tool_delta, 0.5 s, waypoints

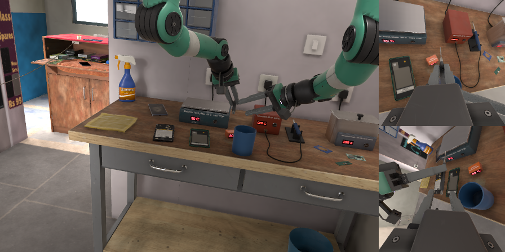R 208 276 902, -68 47 56, 60 80 6, 36. L 181 282 978, 41 77 49, 91 -34 -22, 10. Base. Camera 447, 3 37 93, 100 -8 0

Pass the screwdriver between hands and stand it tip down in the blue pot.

R502502547499500500500 L500500500500500500490
